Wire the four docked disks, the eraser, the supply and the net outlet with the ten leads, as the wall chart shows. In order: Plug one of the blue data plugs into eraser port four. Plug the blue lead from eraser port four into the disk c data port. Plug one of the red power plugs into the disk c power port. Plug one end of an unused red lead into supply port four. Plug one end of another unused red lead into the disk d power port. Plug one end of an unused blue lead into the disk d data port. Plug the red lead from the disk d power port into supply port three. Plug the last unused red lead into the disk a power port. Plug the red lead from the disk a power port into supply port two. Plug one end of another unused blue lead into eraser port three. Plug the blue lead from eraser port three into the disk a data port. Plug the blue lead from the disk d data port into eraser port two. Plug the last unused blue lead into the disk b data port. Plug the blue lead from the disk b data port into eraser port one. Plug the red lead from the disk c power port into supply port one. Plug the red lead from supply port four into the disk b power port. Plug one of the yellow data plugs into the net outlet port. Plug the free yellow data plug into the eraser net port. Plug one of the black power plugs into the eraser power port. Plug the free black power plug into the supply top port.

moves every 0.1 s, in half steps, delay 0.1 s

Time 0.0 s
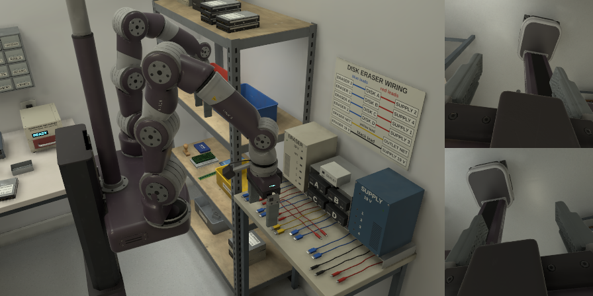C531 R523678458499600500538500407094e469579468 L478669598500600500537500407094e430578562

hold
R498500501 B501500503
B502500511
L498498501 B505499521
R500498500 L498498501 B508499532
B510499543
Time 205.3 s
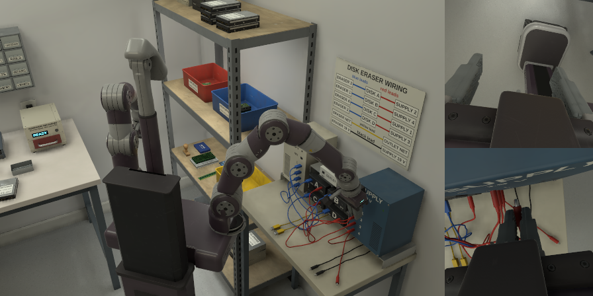C531 R611742528530594515547499412009e536649523 L412728622500600500595500470094e409638563

R487514538
R492510533502500499500
R497506527
R505502516
R507500508
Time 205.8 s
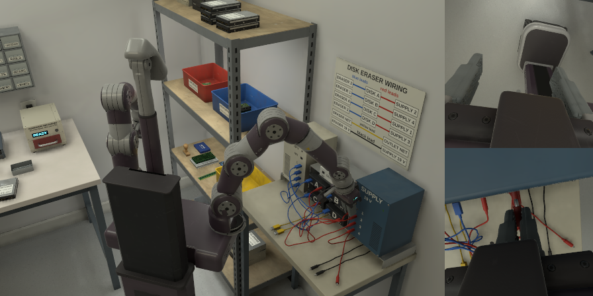C531 R608745537530594516547499412009e536649527 L412728622500600500595500470094e409638563

R510498506
R510498506
R514498508501500497500
R519498512502500496500
R525498515503500493500
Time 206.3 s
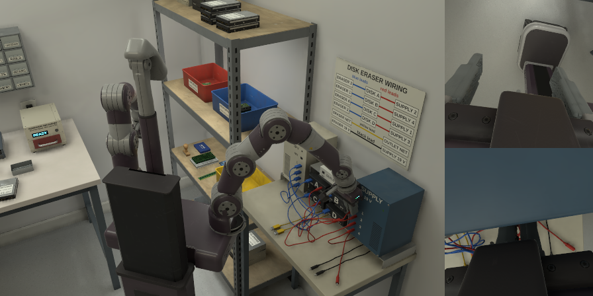C531 R611746538530594516547500412009e538650527 L412728622500600500595500470094e409638563

R529500518
R525500515503500493500
hold
hold
R510498506501500495500
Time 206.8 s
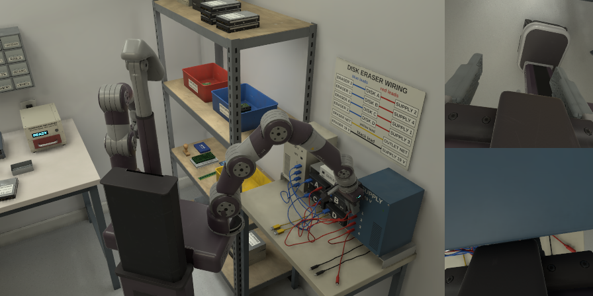C531 R612746539530594516547500412009e540651528 L411728622500600500595500470094e409638563

R496498498501500497500
R493498497500500500500
hold
hold
R496498500500498500512
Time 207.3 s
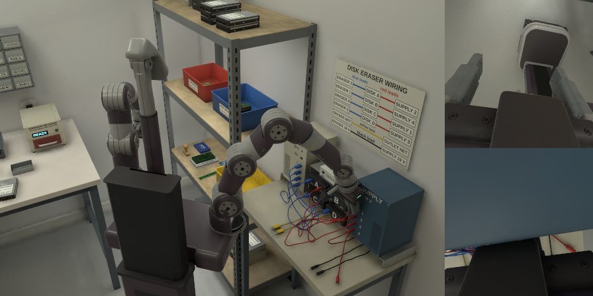C531 R612746539531594516547499412009e538650528 L412728622500600500595500470094e409638563

hold
R496498500500500500500
R497498499
R496494498500502500500
R484472489501508502500
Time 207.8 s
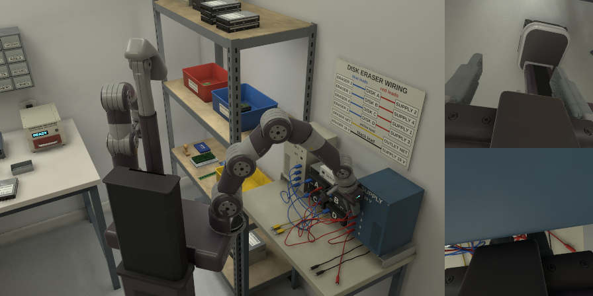C531 R612746539531594516547500412021e538650528 L412728622500600500595500470094e409638563

R469450479501522506500
R455444466505548516500
R447454457506574522500
R449470449505588525500
R453486444502592522500
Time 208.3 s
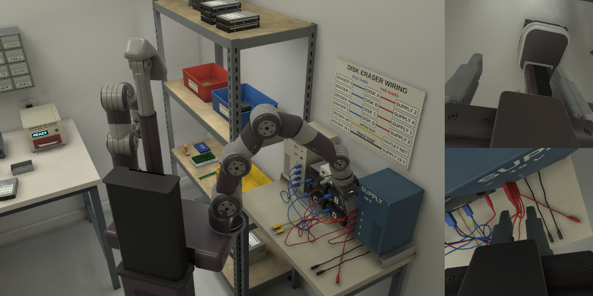C531 R604736532526596509517505402021e529645526 L412728622500600500595500470094e409638563

R460508436500592519500
R466526427499594514500
R475544422497594511500
R480552423494594510500
R487556431491594505500
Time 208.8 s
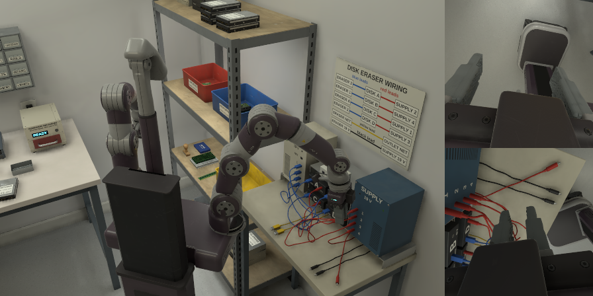C531 R594739516513599494438503421021e529645524 L412728622500600500595500470094e409638563

R491556438489596502500
R496552446489594497500
R499554454486592496500
R499570463482584497500
R498588473480570498500
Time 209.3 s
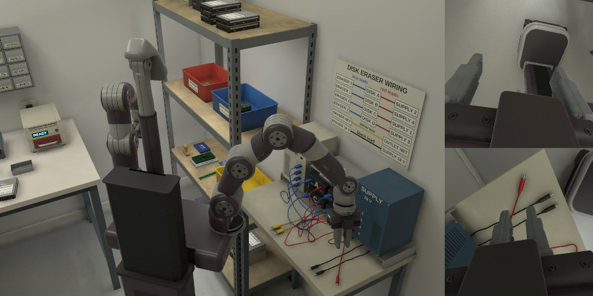C531 R593753501500598481400498493021e541652520 L412728622500600500595500470094e409638563

R495600484481544500500
R493602492483522503500
R493588497490508503500
R495568499
R496536500497500499500
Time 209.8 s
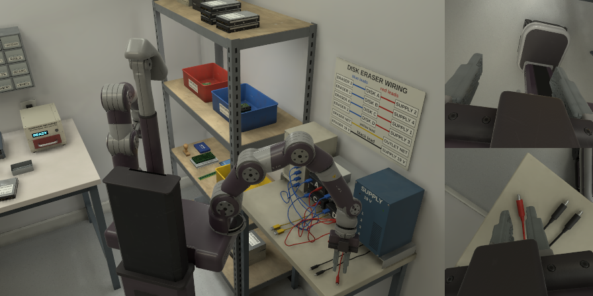C531 R592777497489594468404499529021e557668520 L412728622500600500595500470094e409638563

hold
hold
hold
R497500499
R497504499
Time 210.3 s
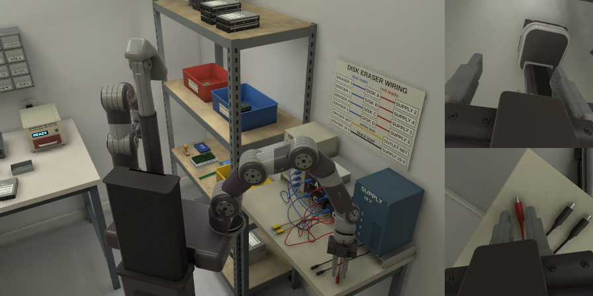C531 R592782497489594467404499529021e559671520 L412728622500600500595500470094e409638563

R497508499502502499500
R497510499501502497500
R497510499
R497508499
R497508499e511502498 Le500500500
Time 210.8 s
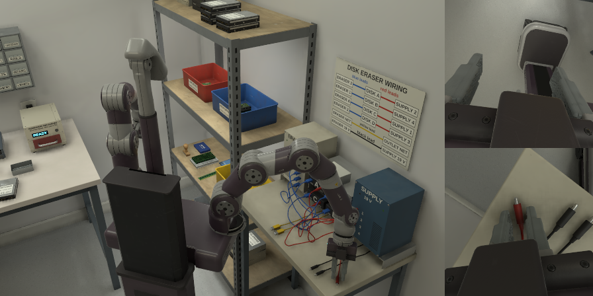C531 R592785496490594468404500529021e559672520 L412728622500600500595500470094e409638563

R496508498
R497508495
R496506493
R498498501
hold
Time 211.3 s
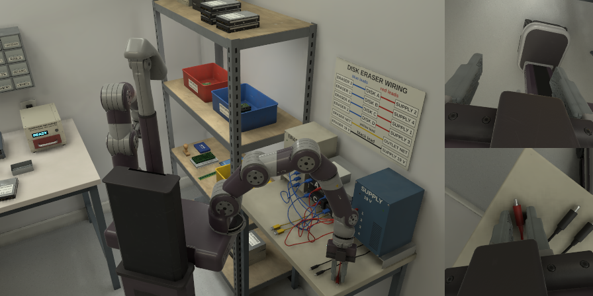C531 R591786496490594468404500529021e561672519 L412728623500600499595500470094e409638563

hold
hold
R497498499
hold
R497498499500500500478
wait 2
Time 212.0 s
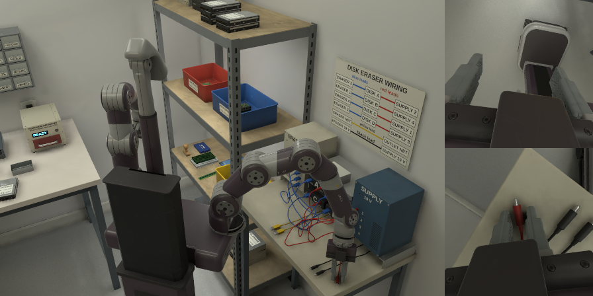C531 R591786496490594468404500529010e561672519 L412728622500600500595500470094e409638563

hold
R497482499502498499500
R495452496503494498500
R489438490513478495500
R477446481527456491500
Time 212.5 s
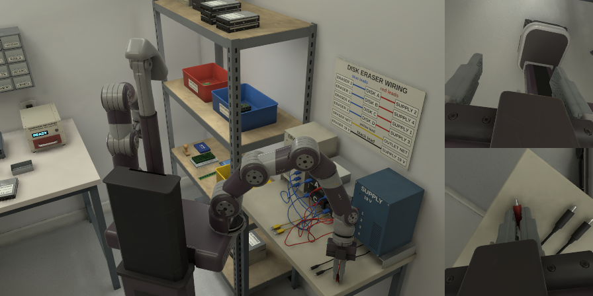C531 R591782496491595469404500528009e558669519 L412728622500600500595500470094e409638563

R479450480532436488500
R496436498526422489500
R516420519517412493500
R530410538507410496500
R536406549502414496500
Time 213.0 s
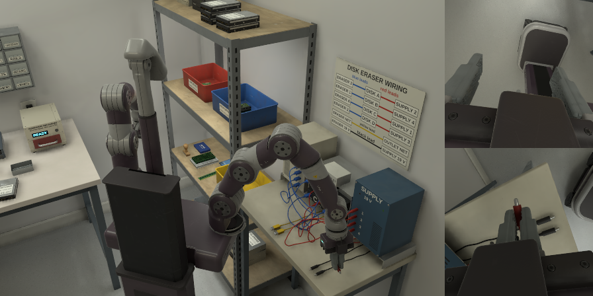C531 R590766495511599491405508471009e542654513 L412728622500600500595500470094e409638563

R539406554498418497500
R539406558497418495500
R535412567496414493500
R528424579495412491500
R524440595493408488500
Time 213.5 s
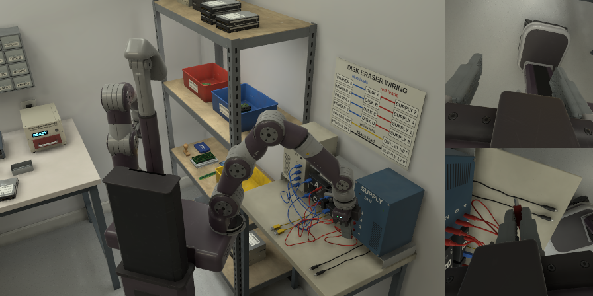C531 R599742508518598501450510414009e532646519 L412728622500600500595500470094e409638563

R515464607493410483500
R504488612493414483500
R496512611493422483500
R494540596495434484500
R494558573496450486500
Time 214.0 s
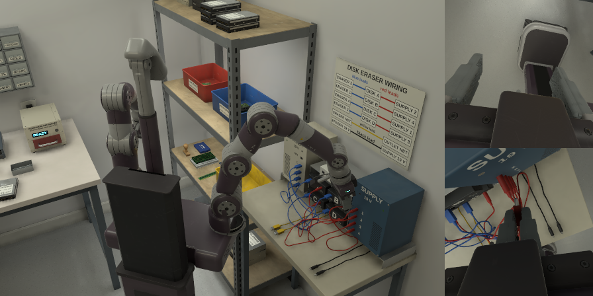C531 R602735534527596511525504403009e527644527 L412728622500600500595500470094e409638563

R495562538498472492500
R496554514
R497530502
hold
hold
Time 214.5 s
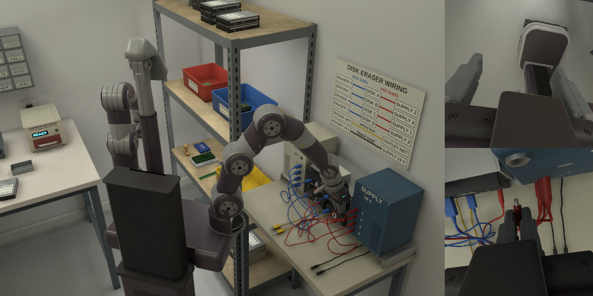C531 R601749544530594516547500412009e533647530 L412728622500600500595500470094e409638563

R498500501
R499502505
R494506517
R488510530
R486514536
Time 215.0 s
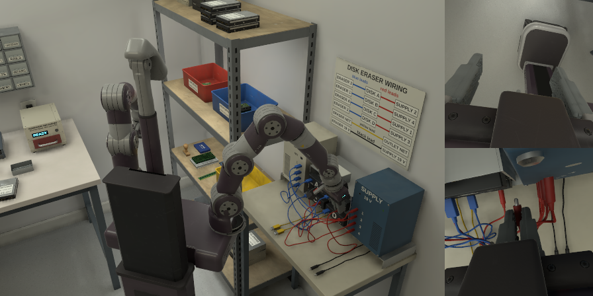C531 R601749545530594516547500412009e533647530 L412728622500600500595500470094e409638563

R488514535
R494510529
R501506521
R505502513
R507498508
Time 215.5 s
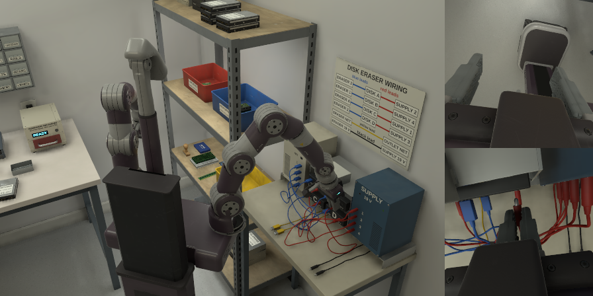C531 R599753553530594516547500412009e535649534 L412728622500600500595500470094e409638563

R510496506
R511498507
R514500508
R521500511502498496500
R528500516503498493500
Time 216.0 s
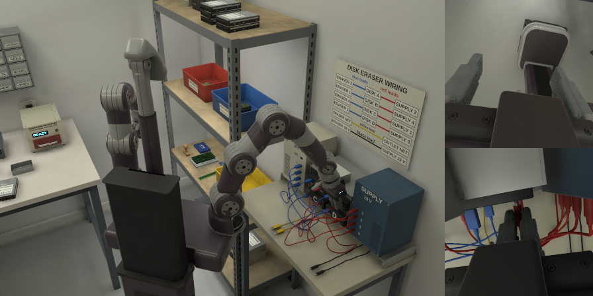C531 R602753555529594516547500412009e537650535 L412728622500600500595500470094e409638563

R531500517505500492500
R525500515503500493500
hold
hold
R509500507501500497500
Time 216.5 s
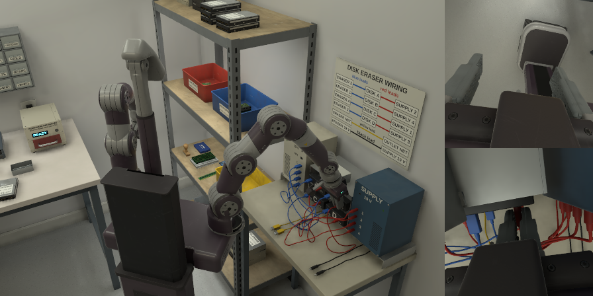C531 R603753556530594516547500412009e538651535 L411728622500600500595500470094e409638563

R496500500500500500500
R493500500
R493500500
hold
hold
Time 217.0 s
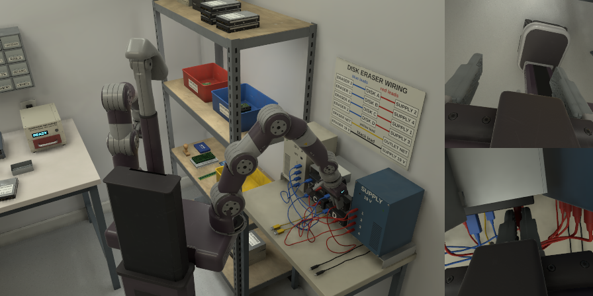C531 R603753556530594516547500412009e537650535 L412728622500600500595500470094e409638563

R497498499500500500500
hold
hold
hold
R497498499
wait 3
R497498499500500500512
hold
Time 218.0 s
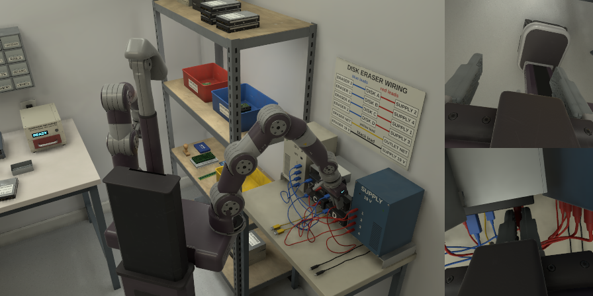C531 R603753556530594516547500412009e537650535 L412728622500600500595500470094e409638563

hold
hold
hold
R490482494497494502500
R472460489494484501500
R459448485486462499500
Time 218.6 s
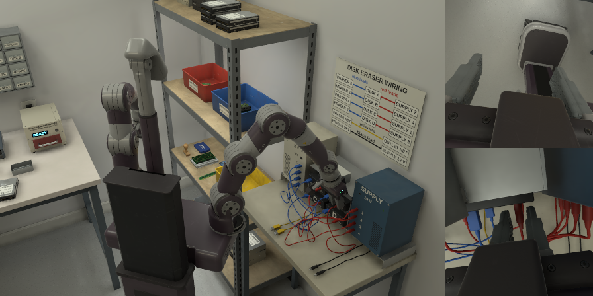C531 R602751555529594516549499413021e536649535 L412728622500600500595500470094e409638563

R449452484476438498500
R446464483469420499500
R445474486469414502500
R442486488470412504500
R440498494473412505500
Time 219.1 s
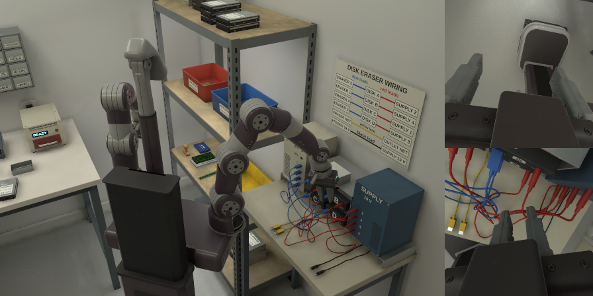C531 R589741551522597510590484459021e523643532 L412728622500600500595500470094e409638563

R436512498474410506500
R435522504475412508500
R435530508478412511500
R438534509479412512500
R441538510482412513500
